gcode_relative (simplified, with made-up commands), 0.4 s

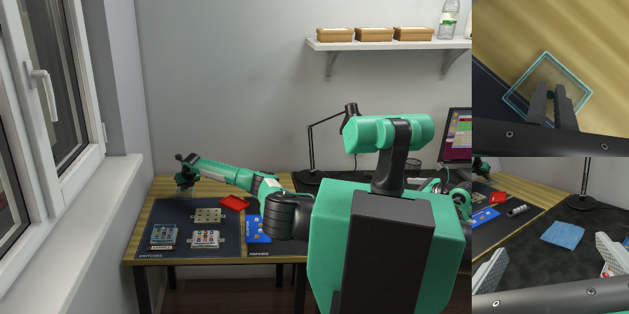R 516 -89 245, 51 80 -31, 86 -48 17, 110. L 604 842 40, 34 42 -84, 78 -63 0, 10. Base. Camera -805 72 924, 86 31 -42, 33 -94 -1

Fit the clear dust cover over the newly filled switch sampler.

T2 G91 G1 X-3.3 Y-2.6 Z12.2 A-0.1 B0.1 C0.0 S8.0
